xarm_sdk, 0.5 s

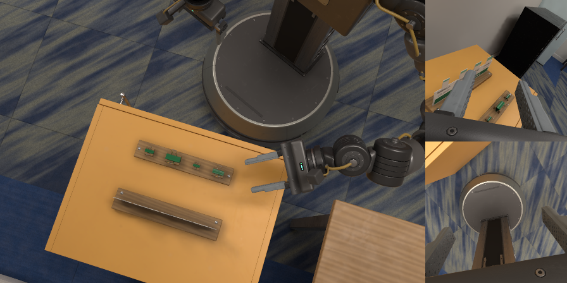R 300 -99 308, 0 0 -100, 0 -100 0, 110. L 487 219 292, 74 -61 -28, -58 -79 19, 51. Camera 636 225 1321, -14 -12 -98, -65 76 0
right.set_servo_cartesian([300.4, -98.6, 307.7, 180.0, 0.0, -0.1])
right.set_gripper_position(850)
left.set_servo_cartesian([486.7, 218.8, 292.3, 145.4, -70.2, -2.9])
left.set_gripper_position(395)

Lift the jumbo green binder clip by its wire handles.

right.set_servo_cartesian([300.4, -98.9, 307.7, 180.0, 0.1, -0.1])
left.set_servo_cartesian([521.8, 117.6, 225.2, 171.0, -61.8, -41.4])
